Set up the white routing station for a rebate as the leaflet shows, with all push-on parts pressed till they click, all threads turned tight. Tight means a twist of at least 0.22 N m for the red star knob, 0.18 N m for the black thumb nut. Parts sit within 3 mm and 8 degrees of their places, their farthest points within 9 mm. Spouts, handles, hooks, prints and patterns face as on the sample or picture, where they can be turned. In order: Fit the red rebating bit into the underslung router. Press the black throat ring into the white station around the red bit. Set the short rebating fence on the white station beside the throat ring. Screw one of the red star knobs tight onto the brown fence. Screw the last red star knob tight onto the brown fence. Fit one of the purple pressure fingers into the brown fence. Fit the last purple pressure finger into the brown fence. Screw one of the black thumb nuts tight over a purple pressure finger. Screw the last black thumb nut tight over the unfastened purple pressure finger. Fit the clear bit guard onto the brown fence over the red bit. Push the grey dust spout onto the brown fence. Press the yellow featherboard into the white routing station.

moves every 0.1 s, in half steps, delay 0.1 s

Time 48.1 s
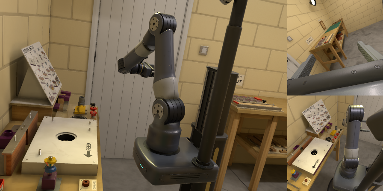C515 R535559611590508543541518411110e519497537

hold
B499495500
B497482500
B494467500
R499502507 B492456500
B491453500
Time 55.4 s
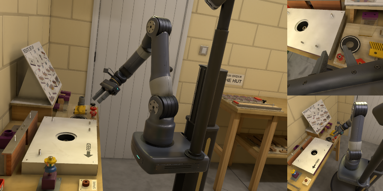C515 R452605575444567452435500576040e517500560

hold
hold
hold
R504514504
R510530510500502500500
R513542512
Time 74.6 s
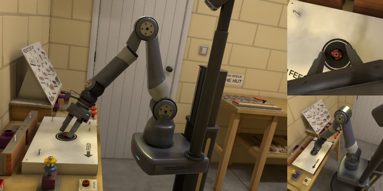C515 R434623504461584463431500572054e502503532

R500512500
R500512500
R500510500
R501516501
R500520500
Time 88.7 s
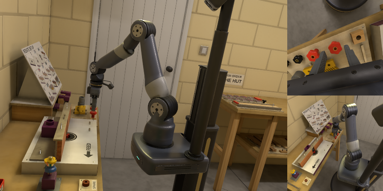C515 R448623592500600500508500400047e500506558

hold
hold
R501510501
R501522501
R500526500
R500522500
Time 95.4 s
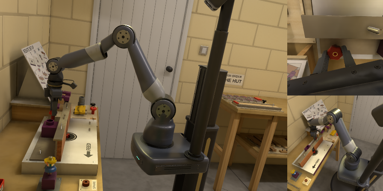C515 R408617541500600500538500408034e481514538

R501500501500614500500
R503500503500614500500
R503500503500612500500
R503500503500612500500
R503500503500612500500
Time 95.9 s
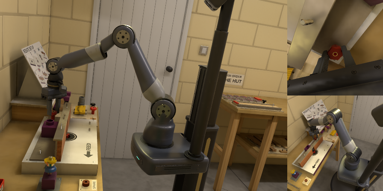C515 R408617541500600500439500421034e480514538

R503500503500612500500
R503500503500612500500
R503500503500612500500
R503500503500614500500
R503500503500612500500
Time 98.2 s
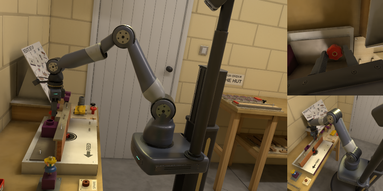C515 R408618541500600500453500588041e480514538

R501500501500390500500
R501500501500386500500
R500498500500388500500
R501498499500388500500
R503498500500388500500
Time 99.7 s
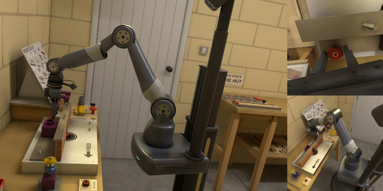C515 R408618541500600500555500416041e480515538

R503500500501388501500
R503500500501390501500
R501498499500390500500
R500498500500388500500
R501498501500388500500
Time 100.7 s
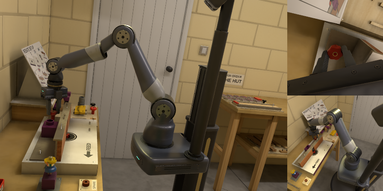C515 R408617541500600500568500573035e480515538

hold
R504500501500502500492
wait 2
R504500501500544500500
R504500501500588500500
R504500501500608500500
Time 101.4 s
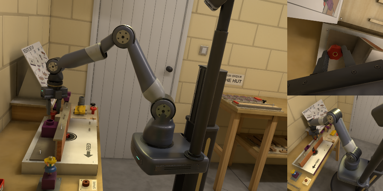C515 R408617541500600500581500559035e480514538

R504500501500614500500
R503500500500612500500
R503500500500614500500
R501500501500616500500
R501500501500614500500
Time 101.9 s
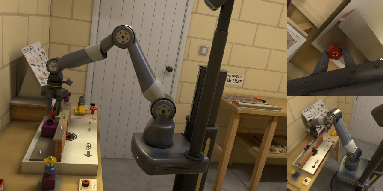C515 R408618541500600500592500460035e480515538

R501500501500612500500
R501500501500612500500
R501500501500612500500
R501500501500610500500
R501500501500612500500
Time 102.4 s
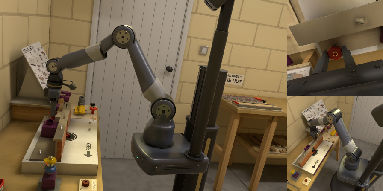C515 R408618541500600500511500401035e480515538

R501500501500612500500
R501500501500612500500
R501500501500614500500
R503500503500614500500
R503500503500612500500
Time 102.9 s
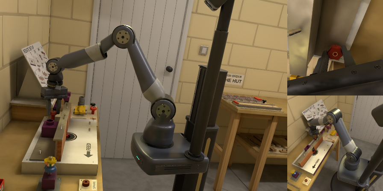C515 R408618541500600500420500441035e480515538

R503500503500612500500
R503500503500612500500
R503500503500612500500
R503500503500612500500
R503500503500612500500
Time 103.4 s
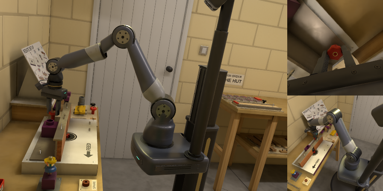C515 R408618541500600500408500540035e480515538

R503500503500612500500
R503500503500610500500
R503500503500598500510
R503500503500562500507
R503500503500522500500
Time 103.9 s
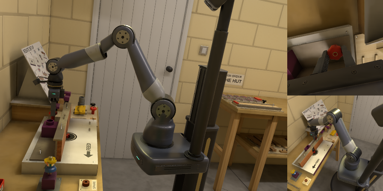C515 R408618541500600500479500598039e480515538

hold
R501498499500500500500
hold
hold
R501500501
hold
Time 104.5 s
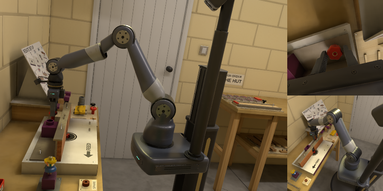C515 R408618541500600500484500599042e480515538

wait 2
R503498500500458500500
R503498500500414500500
R501498501500394500500
R500498500500390500500
R500500500500388500500
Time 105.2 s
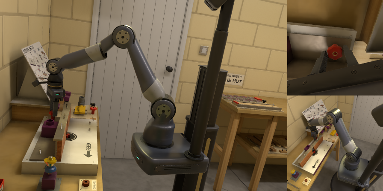C515 R408618541500600500438500578042e480515538

R503500500500388500500
R501498501500388500500
R501498501499388501500
R501498501500388500500
R501498501500388500500
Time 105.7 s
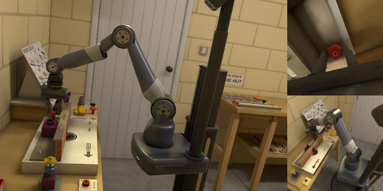C515 R408618541500600500401500485042e480515538

R501498499500388500500
R503500500500388500500
R501500501500386500500
R501498501500388500500
R500498500500388500500
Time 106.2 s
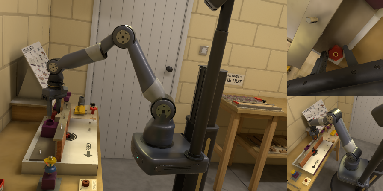C515 R408618541500600500464500407042e480515538

R501498499500388500500
R501500501500388500500
R501500501500388500500
R501500501500388500500
R503498500500388500500
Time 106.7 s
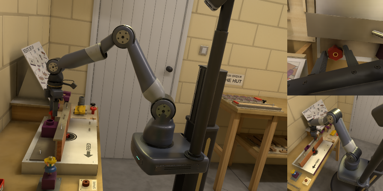C515 R408618541500600500563500422042e480515538

R503498500500388500500
R500498500500388500500
R500498500501390501500
R503500500501390501500
R503500500500392500500
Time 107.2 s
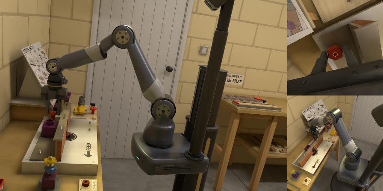C515 R408618541500600500599500515042e480515538

R501498501500400500488
R501498501500438500500
R501498501500478500500
R503498503500496500492
hold
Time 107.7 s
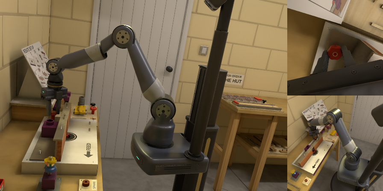C515 R408618541500600500567500574035e480515538

hold
R503498503500544500500
R503498503500588500500
R503498503500606500500
R503498503500610500500
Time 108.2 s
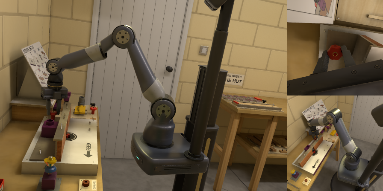C515 R408618541500600500586500550034e480515538

R503498503500614500500
R503498503500616500500
R503498503500616500500
R503498503500614500500
R503498503500614500500
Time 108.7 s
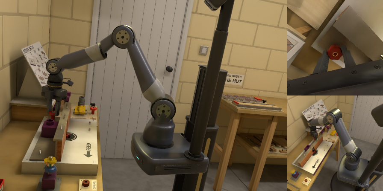C515 R408618541500600500588500452034e480515538

R503498503500616500500
R503498503500614500500
R503498503500614500500
R503498503500616500500
R503498503500614500500
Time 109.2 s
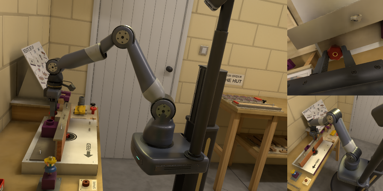C515 R408618541500600500502500400034e480515538

R503498503500614500500
R503498503500616500500
R503498503500616500500
R503498503501614501500
R503498503501616501500
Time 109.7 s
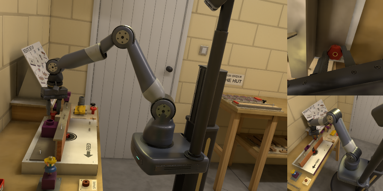C515 R408618541500600500415500448034e480515538

R503498503500614500500
R503498503500614500500
R503498503500614500500
R503498503500614500500
R503500503500614500500
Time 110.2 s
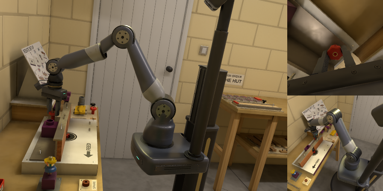C515 R408618541500600500418500557034e480515538

R503500503500612500500
R503500503500602500510
R503498503500564500508
hold
hold
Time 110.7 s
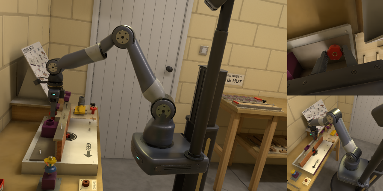C515 R408618541500600500481500598042e480515538

R501500499
hold
hold
hold
R501498501500460500500
R501498501500418500500
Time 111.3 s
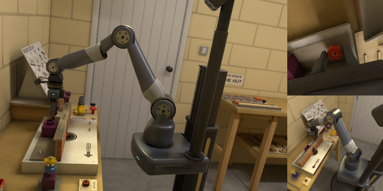C515 R408618541500600500483500599042e480515538

R501498501500398500500
R501500501500390500500
R501500501500388500500
R503498500500388500500
R501498499500386500500
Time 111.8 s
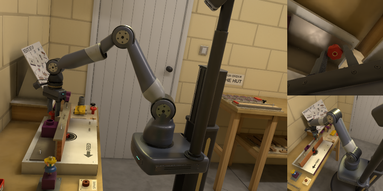C515 R408618541500600500412500547042e480515538

R500498500500386500500
R501500501500388500500
R501500501500388500500
R501498501500388500500
R501498501500390500500
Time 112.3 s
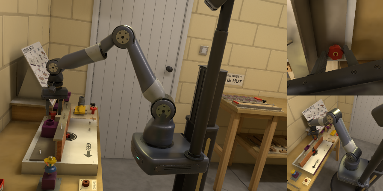C515 R408618541500600500416500446042e480515538

R503498500500388500500
R501498499500388500500
R500498500500388500500
R501500501500388500500
R501500501500388500500
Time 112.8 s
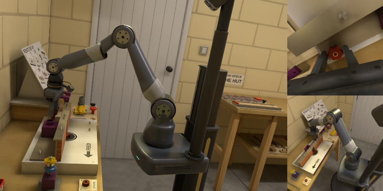C515 R408618541500600500504500400042e480515538

R503498500500388500500
R501498501500390500500
R501498501500388500500
R500500500500386500500
R501500499500388500500
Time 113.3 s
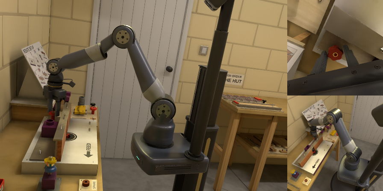C515 R408618541500600500588500453042e480515538

R503498500501388501500
R503498500501388501500
R501498501500392500500
R501500501500406500487
R501500501500440500500
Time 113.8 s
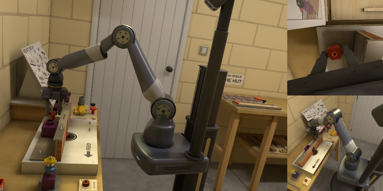C515 R408618541500600500585500552042e480515538

R500498500500476500500
hold
hold
R503498503500526500493
R503498503500556500500
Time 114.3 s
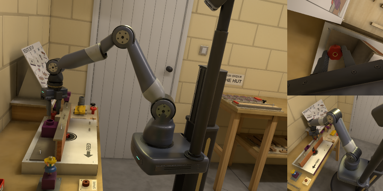C515 R408618541500600500568500573034e480515538

R503498503500584500504
R503498503500602500500
R503498503500612500500
R503498503500614500500
R503498503500614500500
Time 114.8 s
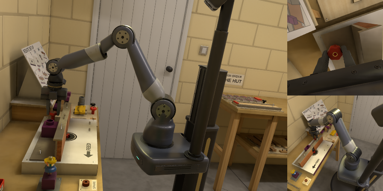C515 R408618541500600500600500504034e480515538

R503498503500614500500
R503498503500614500500
R503498503500612500500
R503498503500614500500
R503498503500614500500
